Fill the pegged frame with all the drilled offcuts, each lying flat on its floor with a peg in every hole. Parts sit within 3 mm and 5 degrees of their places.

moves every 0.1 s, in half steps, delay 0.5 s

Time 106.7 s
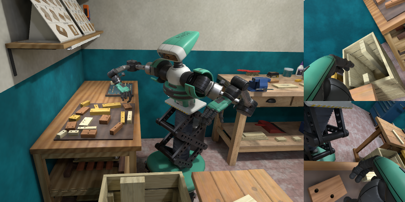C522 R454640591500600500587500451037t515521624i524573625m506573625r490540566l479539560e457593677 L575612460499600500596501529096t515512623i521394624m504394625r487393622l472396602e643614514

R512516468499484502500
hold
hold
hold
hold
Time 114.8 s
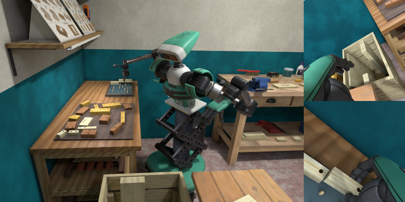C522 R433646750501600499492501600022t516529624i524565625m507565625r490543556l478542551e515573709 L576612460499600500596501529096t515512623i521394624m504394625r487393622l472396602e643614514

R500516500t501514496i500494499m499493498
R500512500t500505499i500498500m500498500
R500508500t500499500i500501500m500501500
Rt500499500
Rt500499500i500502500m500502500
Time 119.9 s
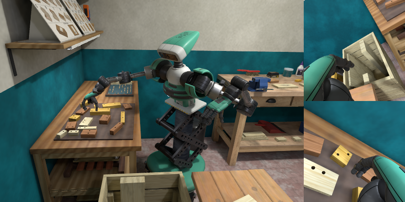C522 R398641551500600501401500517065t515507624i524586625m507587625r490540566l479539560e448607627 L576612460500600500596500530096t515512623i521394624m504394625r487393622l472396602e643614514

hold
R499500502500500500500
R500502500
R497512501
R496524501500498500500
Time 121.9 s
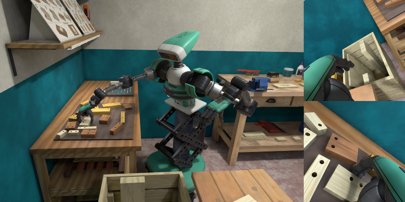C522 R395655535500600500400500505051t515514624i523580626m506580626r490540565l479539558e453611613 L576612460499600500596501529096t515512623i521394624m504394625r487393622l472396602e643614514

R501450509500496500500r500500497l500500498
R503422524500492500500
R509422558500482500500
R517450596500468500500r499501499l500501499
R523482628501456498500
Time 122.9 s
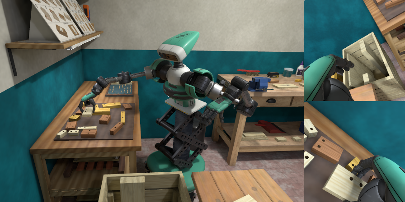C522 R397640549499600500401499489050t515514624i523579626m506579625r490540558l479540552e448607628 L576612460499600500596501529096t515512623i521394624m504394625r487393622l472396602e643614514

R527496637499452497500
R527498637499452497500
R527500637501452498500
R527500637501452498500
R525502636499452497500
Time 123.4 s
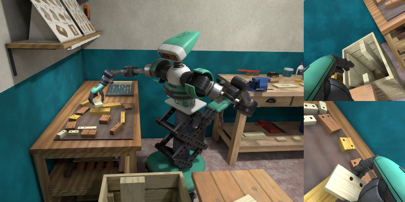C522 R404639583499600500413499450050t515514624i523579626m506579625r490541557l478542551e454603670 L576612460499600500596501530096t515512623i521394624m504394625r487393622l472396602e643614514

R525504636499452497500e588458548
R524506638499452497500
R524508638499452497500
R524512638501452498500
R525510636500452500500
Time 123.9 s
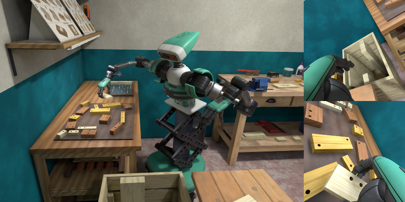C522 R412638616499600501440500420050t515514624i523579626m506579625r490542556l478542551e477588698 L576612460499600500596501529096t515512623i521394624m504394625r487393622l472396602e643614514

R523512634500454500500
R523516628499458497500
R519522603501466498500
R512528567501478498500
R504524533503488499500
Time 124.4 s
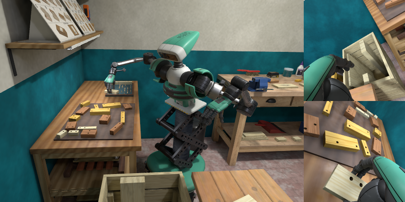C522 R418641650500600500477500403050t515514624i523579626m506579625r490542556l478542551e495581707 L576612460499600500596501529096t515512623i521394624m504394625r487393622l472396602e643614514

hold
hold
R500500500
hold
R499502502
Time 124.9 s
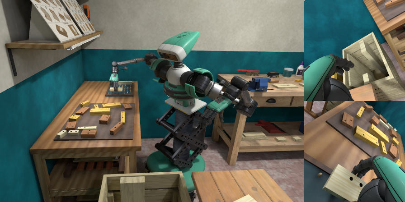C522 R423646674500600499505499400050t515514624i523579626m506579625r490542556l478542551e499582708 L576612460499600500596501529096t515512623i521394624m504394625r487393622l472396602e643614514

R501508503
R503516505
R503518503
R501516503
R500514500
R500514500498500499500t501515498i500492499m500493499r500501500
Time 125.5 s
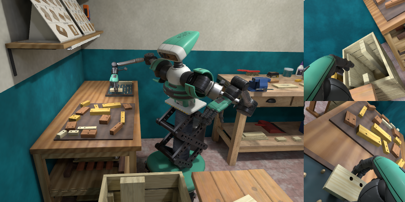C522 R423647675500600500506500400050t515514624i523579626m506579625r490542556l478542551e498582708 L576612460499600500596501529096t515512623i521394624m504394625r487393622l472396602e643614514

Rt500505500i500497500m500498500
R500504500t500499500i500501500m500501500r500499500
Rt500499500m500501500r500499500
Rt500499500i500502500m500502500
Rt500498500i500502500m500502500
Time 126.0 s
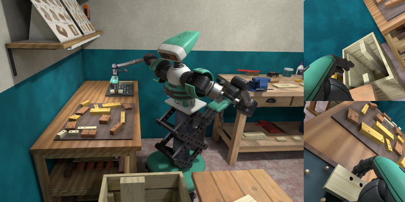C522 R424651675500600500506500400050t515514624i523579626m506579625r490542556l478542551e497583708 L576612460499600500596501529096t515512623i521394624m504394625r487393622l472396602e643614514

Rt500495500i500505500m500505500r500500501l500499501
Rt500496500m500504500r500498503l501498503
Rt500498500r500499506l500498505
Rr500499504
Rr500500503l500500502
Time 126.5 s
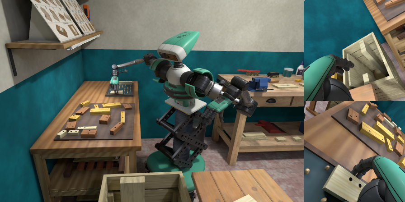C522 R424652675500600500506500400054t515512625i524581626m507581626r490542556l478542551e497583708 L576612460499600500596501529096t515512623i521394624m504394625r487393622l472396602e643614514

Rr500500502l501500502
R500490500r500500502
R500474500r500500502l500500502
R492456485502508501500r500500502l500500502
R480444458502522501500r500500502
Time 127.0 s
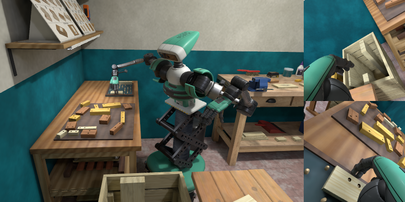C522 R424652675500600500506500400062t515508625i524585626m507586626r490540562l478539556e497583708 L576612460499600500596501529096t515512623i521394624m504394625r487393622l472396602e643614514

R464448423500540500500t500499500i500501500m500501500
R450466395500556500500
R441484378500564500500
R439490371499568502500
R439492371499570502500
R439494371499570502500
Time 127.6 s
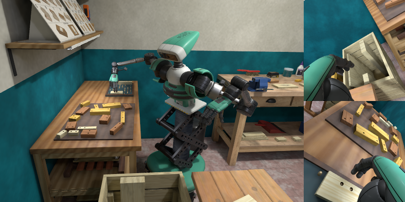C522 R422645672500600500500500400062t515508625i524585626m507586626r490540565l479539559e498582708 L576612460499600500596501530096t515512623i521394624m504394625r487393622l472396602e643614514

R439498371501570503500
R437500370501568503500
R437502370501570504500
R435506371499570504500e396590405
R437510372501572504500e399584378
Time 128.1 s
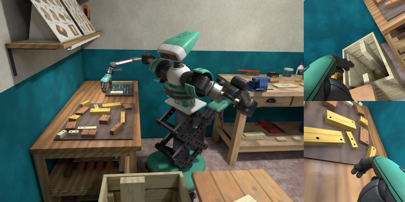C522 R408639644501600501449501414064t515507625i524586626m507586626r490540566l479539559e490581705 L575612460500600500596500529096t515512623i521394624m504394625r487393622l472396602e643614514

R437510370501570503500
R441514373501568503500
R442516380501564503500
R456520403503552503500
R471524434503536503500
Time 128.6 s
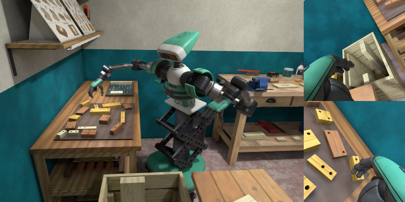C522 R393640612502600500410501457064t515507625i524586626m507586626r490540566l479539559e466596690 L575612460500600500596500529096t515512623i521394624m504394625r487393622l472396602e643614514

R485520468503520503500
R496510488
hold
hold
hold
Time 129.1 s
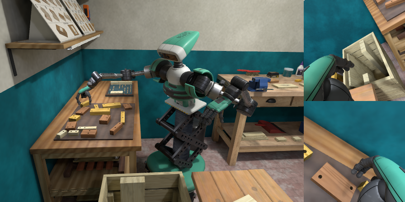C522 R378643583501600499400501510064t515507625i524586626m507586626r490540566l479539559e449609652 L575612460500600500596500530096t515512623i521394624m504394625r487393622l472396602e643614514

R497510501
R497522501
R499534502499498497500
R500538500t500502500i500498500m500497500
R499536502500500500500t500504500i500496500m500495500
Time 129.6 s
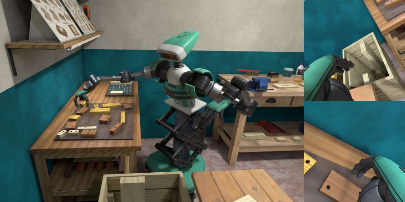C522 R376645579500600500402500518064t515507625i524586626m507586626r490540566l479539559e448610645 L576612460499600500596501529096t515512623i521394624m504394625r487393622l472396602e643614514

R500528500m500495500
R500516500t500504500i500496500m500495500
Rt500504500i500496500m500494500
Rt500504500i500496500m500494500
Rt500499500i500495500m500499500
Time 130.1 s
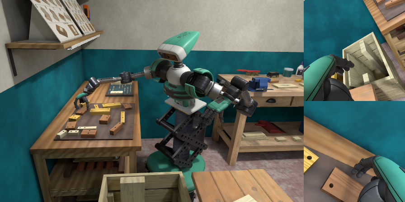C522 R376651579501600500402501517063t515507625i524586626m507586626r490540566l479539559e449612645 L576612460499600500596501529096t515512623i521394624m504394625r487393622l472396602e643614514

Ri500495500
Rt500506500i500498500m500496499
Rt501515498i499496499m499492498r500500497l500500498
Rt502521497i499493499m499490498l501500497
Ri499492499r500500497
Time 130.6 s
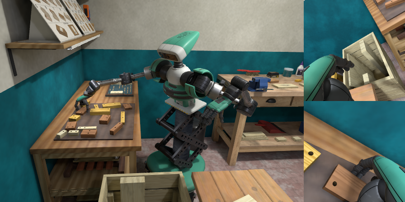C522 R376655579500600500402500518053t515512625i524580626m507579626r490540566l479539559e449613645 L576612460499600500596501529096t515512623i521394624m504394625r487393622l472396602e643614514

R499490502t501520497i499490498m500489497r500500497l501501497
R499476502e495484503
R500448506r500500497l500500498
R504422520m500489498r499500497l500500498
R510422552500498500500
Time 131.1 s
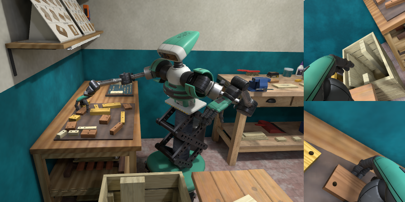C522 R376655579500600500402500518050t515513624i524578626m506578625r491540563l479539557e449613645 L576612460499600500596501529096t515512623i521394624m504394625r487393622l472396602e643614514

R516450594500496500500r500501498l500501498
R522482625501494498500
R523492636500492500500
R525492636500492500500t500520497r499501499l500501499
R525490635501494498500
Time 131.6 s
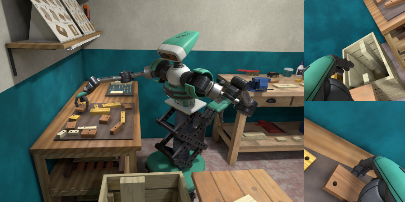C522 R376647580500600500402500518050t515513624i523578625m506577625r490540559l479540554e448610647 L575612460500600500596500529096t515512623i521394624m504394625r487393622l472396602e643614514

R525490635501494498500
R523492634499494497500r500502499
R523494634500494500500
R524496632500494500500
R526498633501494498500e588430558
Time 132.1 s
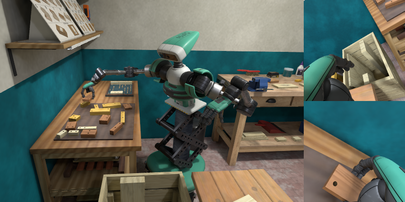C522 R381640608499600500401499513049t515513624i523578625m506577626r490541557l478541552e456605674 L575612460499600500596501529096t515512623i521394624m504394625r487393622l472396602e643614514

R525498635501494498500e586440545
R523498634501494498500e585450536
R523500634500494500500e579458528
R523502634500494500500
R523504634500494500500
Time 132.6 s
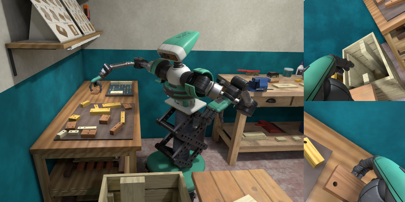C522 R388638642499600500400499507049t515513624i523578625m506577626r490543556l478542551e476588698 L575612460499600500596501529096t515512623i521394624m504394625r487393622l472396602e643614514

R523506634501494498500
R524506632500494500500
R524508632500494500500
R523508634500494500500
R523508630501492498500
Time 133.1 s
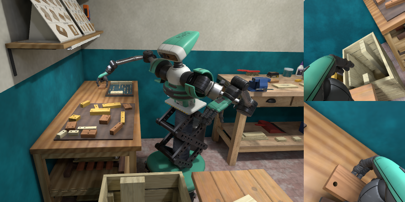C522 R394638675500600500400500502049t515513624i523578625m506577626r490543556l478542551e496575706 L575612460499600500596501529096t515512623i521394624m504394625r487393622l472396602e643614514

R523510623
R516512598502494501500
R512516565
R506514533
hold
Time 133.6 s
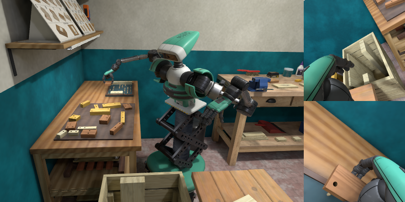C522 R400640708500600499400500497049t515513624i523578625m506577626r490543556l478542551e507576709 L576612460499600500596501529096t515512623i521394624m504394625r487393622l472396602e643614514

hold
hold
R500500500
hold
R501504496504498499500
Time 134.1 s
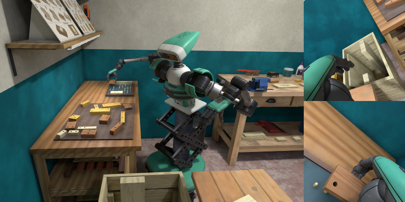C522 R405644730500600500400500494049t515513624i523578625m506577626r490543556l478542551e508582710 L576612460499600500596501530096t515512623i521394624m504394625r487393622l472396602e643614514

R502506492506496500500
R502510494
R503514499
R500512500
R500508500
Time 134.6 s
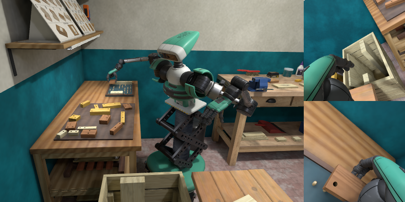C522 R405644730500600500400500494049t515513624i523578625m506577626r490543556l478542551e507582710 L576612460499600500596501529096t515512623i521394624m504394625r487393622l472396602e643614514

R499504502
R501504504
R501512504
R499518502
R500520500
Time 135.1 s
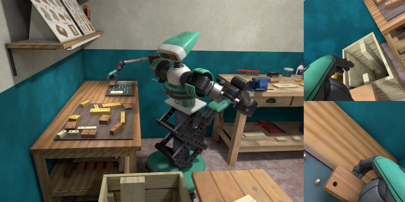C522 R405647729500600503400500492049t515513624i523578625m506577626r490543556l478542551e508582710 L576612460499600500596501529096t515512623i521394624m504394625r487393622l472396602e643614514

R500516500t500515498i500493499m500492498
R500510500t500505500i500498500m500497500
Rt500499500i500501500m500501500
Rt500499500i500502500
Rt500499500i500502500m500502500
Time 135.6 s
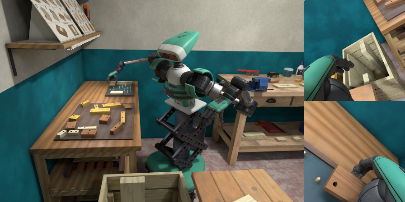C522 R405650730500600503400500492049t515513624i523578625m506577626r490543556l478542551e507583710 L576612460499600500596501529096t515512623i521394624m504394625r487393622l472396602e643614514

Rt500498500i500502500m500502500
Rt500495500i500505500m500507500r500499501l500499501
Rt500497500m500506500r500500503l500500503
Rt500499500r500499504l500499503
Rr500497504l501498506
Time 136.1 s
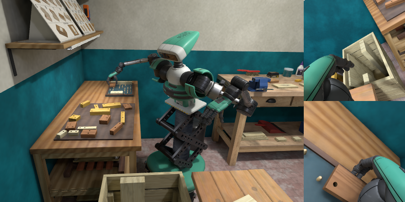C522 R405652730500600503400500492054t514511624i524579625m507579626r490543556l478542551e506584710 L576612460499600500596501529096t515512623i521394624m504394625r487393622l472396602e643614514

Ri500501500m500500499r500498505
Rt501501500r500500504l500500503
R500492500r500501503l500500502
R500478500r500500502
R497460484498502499500
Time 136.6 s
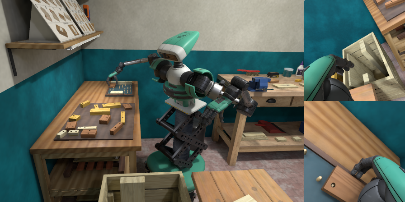C522 R405652730500600503400500492063t514507625i524584625m507586626r490542560l478541554e506584710 L576612460499600500596501529096t515512623i521394624m504394625r487393622l472396602e643614514

R492444461498504499500r500499501
R482448427498508499500t500505500i500494500m500495500
R475466397498512499500t500511500i500488500m500489500r500500501e494464492
R468484378498514499500t500511500i500489500m500488500e480468489
R466492373499516502500t500504500i500498500m500499500e470472488
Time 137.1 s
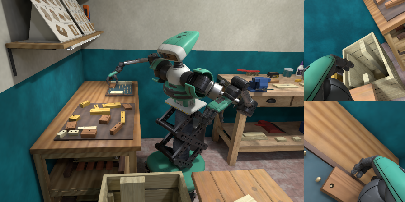C522 R405649730500600503400500492062t515508625i524585625m507586625r490541565l478539559e507583710 L575612460499600500596501529096t515512623i521394624m504394625r487393622l472396602e643614514

R466494371499516502500t500499500i500499500m500499500
R466494371497516501500t500499500
R466494371498516499500t500507499i499496500m500495500r500500499
R466496371500516500500t500502500i500498500m500499500r499500500
R466498371500516500500t500504500i500498500m500499500r499500500
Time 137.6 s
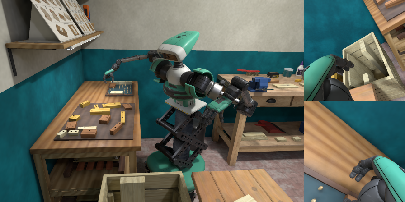C522 R399640708501600502400501501041t515518625i524574625m507575625r490540566l478539559e506576709 L576612460500600500596500530096t515512623i521394624m504394625r487393622l472396602e643614514

R466500373497516501500t499500500i500501500r500500501
R466502373497516501500r501500500
R468504374499516502500t500499500i500501500
R466506373500516500500
R466508371500514500500
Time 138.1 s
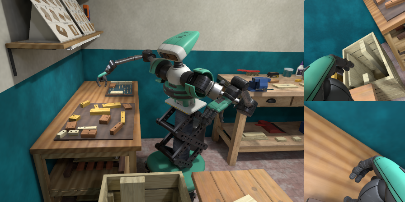C522 R391639679500600502401500513037t515521624i523572625m507573625r490540566l478539559e493575705 L576612460499600500596501529096t515512623i521394624m504394625r487393622l472396602e643614514

R466510371500514500500
R468510372499514502500e423568395
R470512374499514502500e435552390
R470514381499514502500e444538387
R477518404500512500500
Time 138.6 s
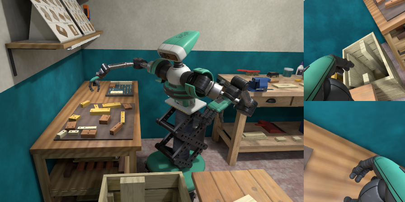C522 R381640644500600500404500528037t515521624i524573625m507573625r490540566l478539559e472591695 L576612460499600500596501529096t515512623i521394624m504394625r487393622l472396602e643614514

R485520438
R493518470
R499508491499500502500
R501502498
hold
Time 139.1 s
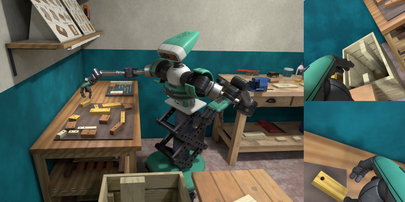C522 R373643613500600500408500539037t515521624i524573625m507573625r490540566l478539559e454607669 L575612460500600500596500530096t515512623i521394624m504394625r487393622l472396602e643614514

hold
R500514500500502500500
R502526501t500503500i500498500m500498500
R503534499t500505500i500495500m500496500
R500532500m500496500
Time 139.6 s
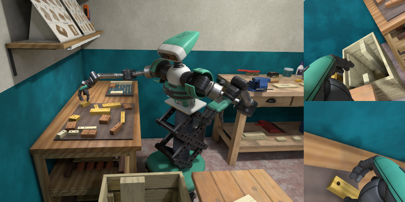C522 R372646607500600500409500541037t515521624i524573625m507573625r490540566l478539559e451609661 L576612460499600500596501529096t515512623i521394624m504394625r487393622l472396602e643614514

R500522500t500504500i500495500m500496500
Rt500504500i500495500m500496500
Rt500504500i500495500m500496500
Rt500499500i501500500m500495500
Rt500503499i500498499m500499499
Rt501510498i499495499m499497499r500500498l501500499
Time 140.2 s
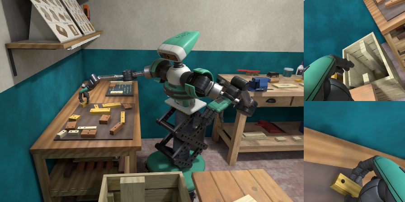C522 R372651607500600500409500542030t515525624i524569625m507570625r490540566l478539559e452611660 L576612460499600500596501529096t515512623i521394624m504394625r487393622l472396602e643614514

Rt501518495i499492498m499495498r500500497l501500497
Rt502518495i499491498m499493498
Rt502518495m500492497r500500497l501500497
R500490500t502517495i498490497r500500497
R500474500l500500498
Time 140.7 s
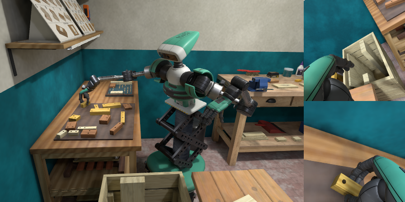C522 R372652607500600500409500542025t515526625i524565625m507565625r490540566l478539559e452612660 L576612460499600500596501529096t515512623i521394624m504394625r487393622l472396602e643614514

R503448509500498500500r500500497l500500498
R510424528500496500500
R518426561500492500500r499501497l500501498
R531454599500486500500
R539480626500482500500
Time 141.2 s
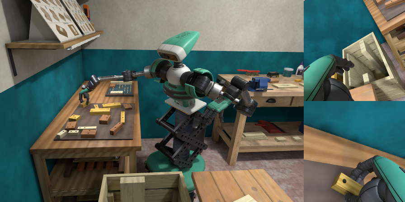C522 R372652607500600500409500542022t515528624i524565626m506566625r491540561l479539555e452612660 L576612460499600500596501529096t515512623i521394624m504394625r487393622l472396602e643614514

R542488636501482498500r500501499l500501499
R542488636501482498500
R542492634499480497500
R543494632498480499500r500501499l500501499e606398581
R542498634500482500500e605410560
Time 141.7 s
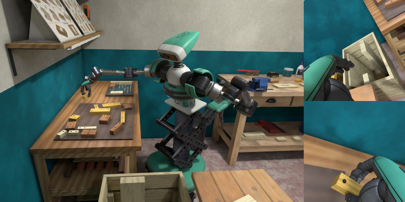C522 R375638618500600500407500537022t515528624i524565625m506566625r490540558l479540552e455606672 L576612460499600500596500529096t515512623i521394624m504394625r487393622l472396602e643614514

R540502635500482500500e601428544
R540508635501482498500
R541510633499482497500
R541510633498482499500
R539514631500482500500
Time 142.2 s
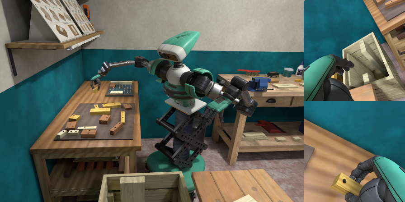C522 R386636651500600500402500520022t515528624i524565625m506566625r490542557l478541551e478585699 L576612460499600500596501529096t515512623i521394624m504394625r487393622l472396602e643614514

R538520622500482500500
R530526596501486498500
R518530561500490500500
R508526528
R503514509
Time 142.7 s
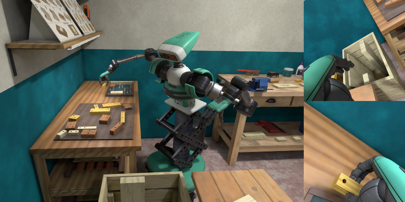C522 R397638684500600500400500505022t515528624i524565625m506566625r490542556l478542551e500571706 L576612460499600500596501530096t515512623i521394624m504394625r487393622l472396602e643614514

R502502501503500499500
hold
hold
R500500500499500502500
R501504498496500505500
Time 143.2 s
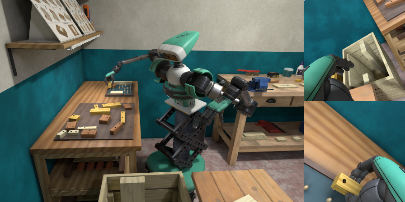C522 R403645705500600499400500495022t515528624i524565625m506566625r490542556l478542551e508574709 L576612460499600500596501529096t515512623i521394624m504394625r487393622l472396602e643614514

R503510499
R503514499
R500514500
R500514500
R499516502
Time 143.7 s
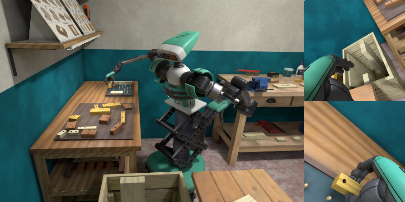C522 R403645705500600500400500495022t515528624i524565625m506566625r490542556l478542551e508574709 L576612460499600500596501529096t515512623i521394624m504394625r487393622l472396602e643614514

R500518500t501513497i499493498m500494498r500501500
R500514500t500504499i500498499m500498499
R500506500t500499500i500501500m500501500r500499500
Rt500499500i500501500m500501500r500499500
R500500500t500499500i500502500m500502500
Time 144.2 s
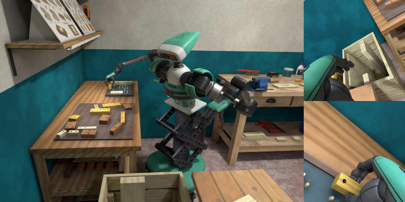C522 R403648705498600499400498495022t515528624i524565625m506566625r490542556l478542551e508575709 L576612460499600500596501529096t515512623i521394624m504394625r487393622l472396602e643614514

Rt500498500i500503500m500502500
Rt501496500i500504500m500504500
Ri500504500m500503500r500500501l500499501
Rr500498503
Ri500501500r500499506l501498505
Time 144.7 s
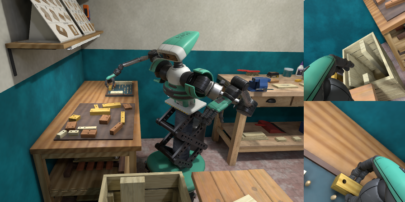C522 R403651705498600499400498495025t514526624i524566625m507567625r490542556l478542551e507575709 L576612460499600500596501529096t515512623i521394624m504394625r487393622l472396602e643614514

Rr500499504l501499503
Rr500500503l501499506
R500490500r500500502
R500476500r500500502l500499504e508502502
R501460485501498498500t500499500i500501500m500502500r500500502
